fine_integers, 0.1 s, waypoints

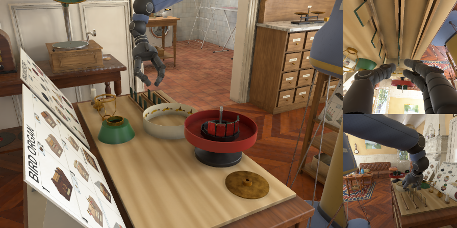R 764 -383 115, -4 69 -73, -100 -7 -1, 17, tips 0 -21 177, 15 19 178, -15 19 178. Camera 1069 731 493, -30 -86 -42, -94 33 0
76442,-38288,11535,-18487,17141,7286,1735,0,-2065,17698,1517,1925,17842,-1517,1914,17758

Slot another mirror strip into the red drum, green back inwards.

77509,-41891,6799,-18626,17145,7239,1739,0,-2022,17652,1517,1932,17837,-1517,1921,17753
